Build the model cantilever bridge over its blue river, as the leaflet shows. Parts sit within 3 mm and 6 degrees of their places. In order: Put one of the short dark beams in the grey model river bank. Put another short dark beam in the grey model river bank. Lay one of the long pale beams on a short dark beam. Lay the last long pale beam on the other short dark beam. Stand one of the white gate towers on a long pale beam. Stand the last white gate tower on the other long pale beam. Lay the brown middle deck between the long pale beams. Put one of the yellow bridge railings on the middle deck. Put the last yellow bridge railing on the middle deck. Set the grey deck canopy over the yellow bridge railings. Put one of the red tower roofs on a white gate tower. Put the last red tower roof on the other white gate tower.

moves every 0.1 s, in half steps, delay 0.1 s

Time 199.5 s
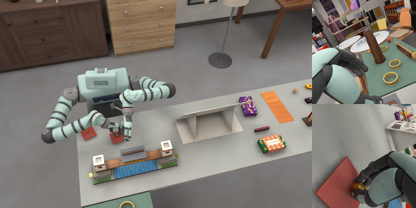C550 R438850477511595471593500536010t513528604i518551605m503551605e345823459 L458789435474588460463529588047t512490604i518431605m503430606e519785514

Rt501510498i500492497m500492496
hold
Rt502512496m501495496
hold
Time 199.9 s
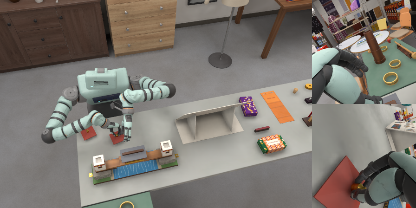C550 R438850477511595471593500536008t513527605i519549604m503548603e345823459 L458789435474588460463529588047t512490604i518431605m503430606e519785514

Ri499495498m501497498
hold
hold
hold
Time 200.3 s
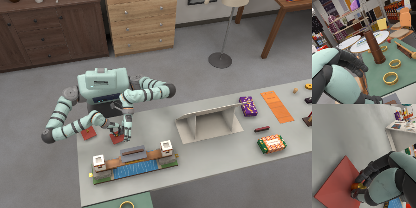C550 R438850477511595471593500536009t513528605i519550605m504549604e345823459 L458789435474588460463529588047t512490604i518431605m503430606e519785514

hold
R499480503 L516492502498496501500
R498458501 L531488502499494503500
R497430499500502500500 L534486504499494503500
R492406497497504499500 L529488503496494502500
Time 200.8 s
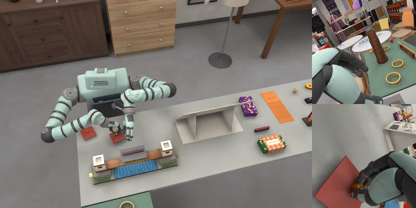C550 R438844477511595471593500536009t513528605i519550605m504549603e345817459 L463788435474587459460529587047t512490604i518431605m503430606e521785516

R482396488496506500500 L517492504498496501500
R474400478495508498500
R467406466495510498500 L498496501
R463414452495512498500
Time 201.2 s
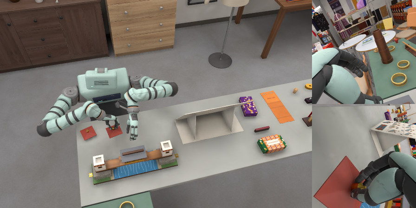C550 R435825474511594468595500532009t513528605i519550605m504549603e342806461 L466787435474587457458530586047t512490604i518431605m503430606e522785517

R463424440494512496500
R464434428494512496500
R469446418497512497500
R475456411498512496500
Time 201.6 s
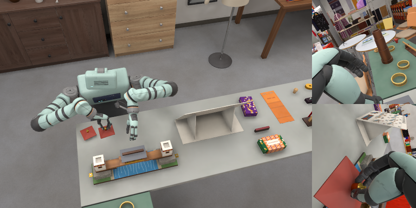C550 R427808460510593464597498524009t513528605i519550605m504549603e336799465 L466787435475587457458530586047t512490604i518431605m503430606e522785517

R480468404500510494500
R485478400500508494500
R491488398500506494500
R498500399500504494500
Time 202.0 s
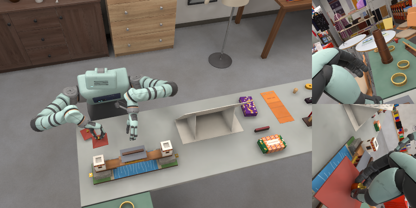C550 R422801439511593464598494517009t513528605i519550605m504549603e336800464 L466787435475587457458530586047t512490604i518431605m503430606e522785517

R501516413500504496500
R503530432498504496500
R505530464
R503524490
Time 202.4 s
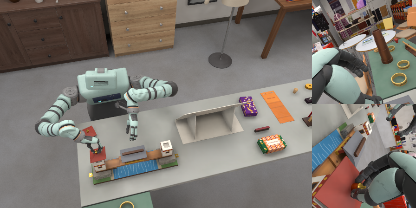C550 R422806418514592465599490514009t513528605i519550605m504549603e342806461 L466787435475587457458530586047t512490604i518431605m503430606e522785517

R501510502500500500500
R500502504
hold
hold
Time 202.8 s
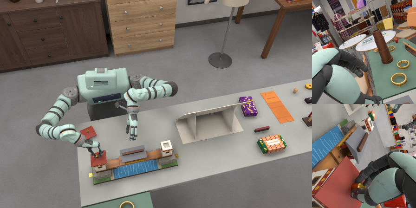C550 R422808418514592465599490514009t513528605i519550605m504549603e342807461 L466787435475587457458530586047t512490604i518431605m503430606e522785517

hold
R499500503501500502500
R499504503503500503500
R501506502506498504500
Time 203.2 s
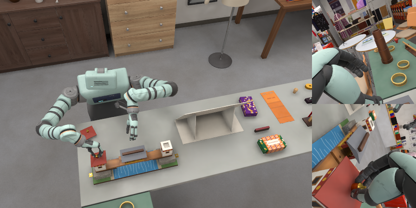C550 R422809418513593465599491514009t513528605i519550605m504549603e342807461 L466787435475587457458530586047t512490604i518431605m503430606e522785517

R501506502
R497506503503500501500
R494506507501500502500
R492504507
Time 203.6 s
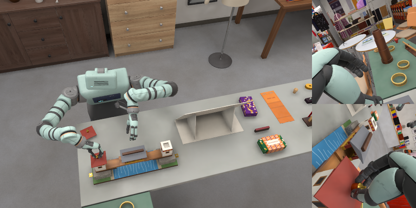C550 R422811418512594468599493515009t513528605i519550605m504549603e342808461 L466787435475587457458530586047t512490604i518431605m503430606e522785517

R497502503504500505500
R504502500507500512500
R508502499509500516500
R508504499508500514500
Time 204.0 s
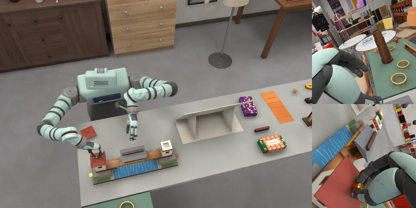C550 R422812418506596472599498514009t513528605i519550605m504549603e344807461 L466787435475587457458530586047t512490604i518431605m503430606e522785517

R506504498506500510500
hold
R499498503501500502500
hold
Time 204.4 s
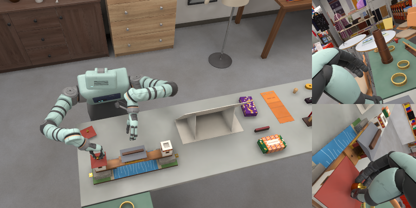C550 R422813418500597476599504515009t513528605i519550605m504549603e349804460 L466787435475587457458530586047t512490604i518431605m503430606e522785517

hold
Rt501507498i499496499m500498499
Rt500501500i500499500m500499500
Rt500499500i500501500m500501500
Rt500498500i500501500m500502500
Rt500498500i500502500m500502500
Rt500498500i500503500m500503500
Rt500492500i500508500m500508501
Rt500488499i500512500m500513501
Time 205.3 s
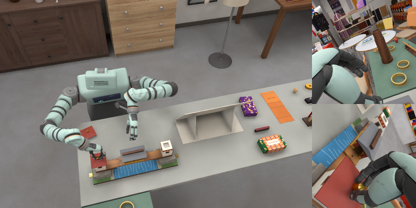C550 R422814418500597476599504515015t513525605i519553605m504553604e349804460 L466787435475587457458530586047t512490604i518431605m503430606e522785517

Ri499510500m500510501
Rt500494500
hold
hold
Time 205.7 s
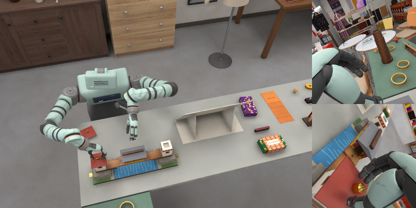C550 R422813418500597476599504515037t513514604i518564605m504564605e349804460 L466787435475587457458530586047t512490604i518431605m503430606e522785517

R499490503m500501501
R499476503
R497458503m500501500
R490438506498500496500
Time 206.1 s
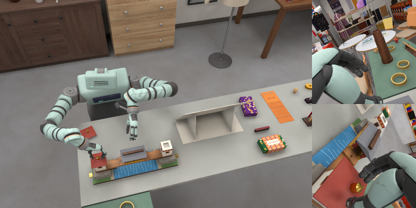C550 R422810418500597476599504515038t513514605i518564605m504565606e350801461 L466787435475587457458530586047t512490604i518431605m503430606e522785517

R476430514497502493500 L491500504500504500500
R452432526492502486500 L472506505501512497500
R433436538492502480500 L452514504505520496500
R426442545492504475500 L434522507507528495500
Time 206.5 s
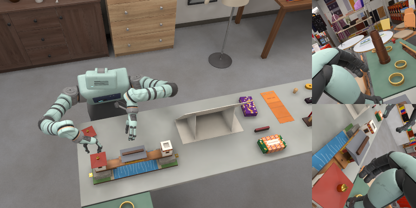C550 R417798420505596473599498514038t513514605i518564605m504565605e345797463 L463788436473587459462530587047t512490604i518431605m503430606e521785516

R430444550494504474500 L425528511507534495500
R439444557498504473500 L425528518507536495500
R449442566499506472500 L427528523507536497500
R458440573498508475500 L428528525507536497500
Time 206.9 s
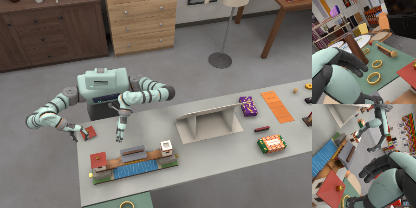C550 R403785431523592468597480511038t513514605i518564605m504565605e326799469 L448794438469590471485526595047t512490604i518431605m503430606e517787511

R467442572498510479500 L430528529507536495500
R473444565498510486500 L431530532507536495500
R478450557498508490500 L434528535507536495500
R484456541497506493500 L436528539507534497500
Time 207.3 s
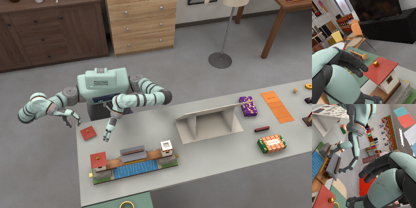C550 R394772447535586463593464504038t513514605i518564605m504565605e314796479 L430802445466593486516520597047t512490604i518431605m503430606e511791504

R490466523 L437530541507534497500
R497482510 L438528545507536495500
R502492504498500501500 L440528548507536495500
L443528551507536497500
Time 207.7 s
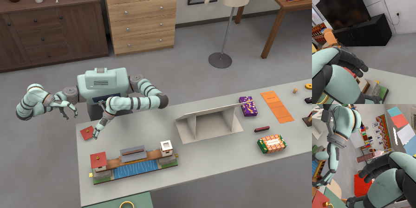C550 R392766451536585461592462503038t513514605i518564605m504565605e313794480 L417808454468595498539515591047t512490604i518431605m503430606e507794500

L444528553507536497500
L445528557507536495500
R502498504 L448530558507534495500
L451536561507534495500
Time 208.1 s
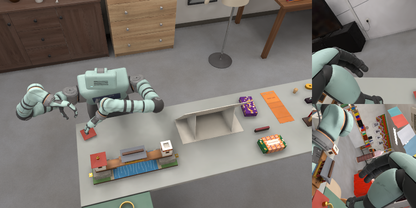C550 R392766451536585461592462503038t513514605i518564605m504565605e313794480 L404815465473595512563508578047t512490604i518431605m503430606e500797495

L454544562507536495500e464538476
L458554560507534497500
L465564553507528497500
L478568537504520498500
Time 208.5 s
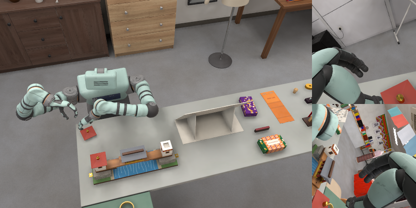C550 R392767451536585461592462503038t513514605i518564605m504565605e313794480 L394826479481595523581502559047t512490604i518431605m503430606e492804490

L489564522502510499500
L496544510
L500522504
L501506502
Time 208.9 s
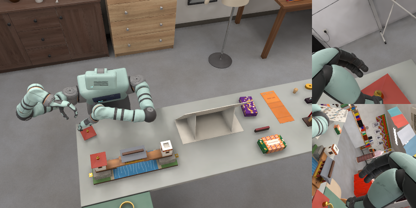C550 R392766451536585461592462503038t513514605i518564605m504565605e313794480 L390839484484595527586500551047t512490604i518431605m503430606e490812488

hold
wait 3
R503496503 L503498501
hold
R503496503 L503496503
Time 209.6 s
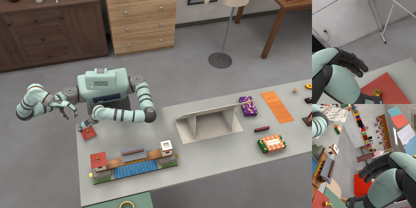C550 R392766451536585461592462503038t513514605i518564605m504565605e313794480 L390841484484595527586500551047t512490604i518431605m503430606e490812488

L503496503
hold
R502496504
L501504502t500495500i500505500m500505499
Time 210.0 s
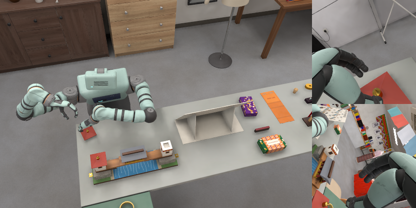C550 R393766451536585461592462503038t513514605i518564605m504565605e314794480 L391841484484595527586500551047t512490604i518431605m503430606e490812488

L501518502t500489500i500510500m500511499
L501524502t500488500i500512500m500512499
L502516504t500489500i500512500m500512500
L502512504t500490500i500510500m500510500
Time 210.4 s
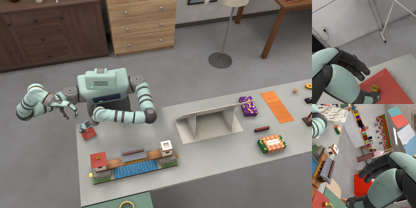C550 R393766451536585461592462503038t513514605i518564605m504565605e314794480 L391845484484595527586500551027t512481604i518441605m503441605e491814488

L501520502t500499500i500501500m501500500
L501522502i499500500m500501500
L501516502t500497500i500503500m500503500
L501506502t500496500m500504500
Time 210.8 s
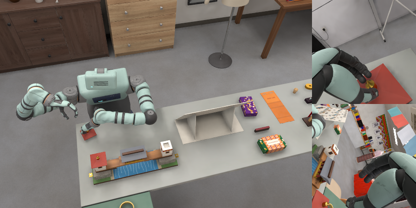C550 R393766451536585461592462503038t513514605i518564605m504565605e314794480 L391850484484595527586500551018t512477604i518446605m503446605e491818488

L502500504m500503500
Lt501495499i500503499
Lt501490497i499506498m500503499
Lt501489497i499507498
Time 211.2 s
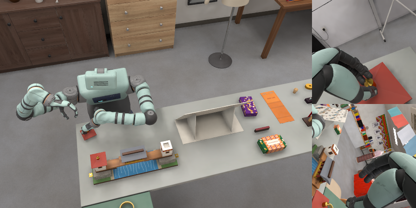C550 R393766451536585461592462503038t513514605i518564605m504565605e314794480 L391850484484595527586500551012t513473604i518449605m503449605e491818488

Lt500492499i500508497m500508496
Lt502484494
hold
Lt503483493
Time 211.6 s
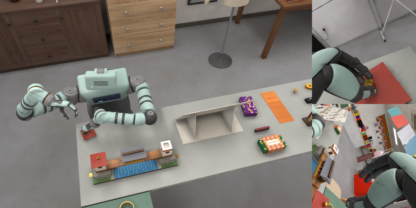C550 R393766451536585461592462503038t513514605i518564605m504565605e314794480 L391850484484595527586500551008t513471604i519450605m503451604e491818488

Lm501506497
Lt502485494
hold
hold
